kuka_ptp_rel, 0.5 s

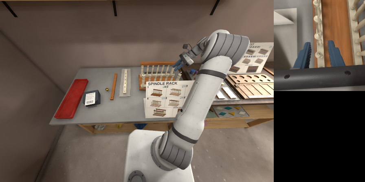R joints 22 37 78 31 86 -128, 618 -102 248, -8 59 -80, 99 13 0, 32. Torso joints 482. Base. Camera -1 155 707, 62 5 -79, 8 -100 0

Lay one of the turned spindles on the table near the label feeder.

PTP_REL {A1 1.58, A2 1.42, A3 1.28, A4 0.55, A5 -1.68, A6 -2.26}
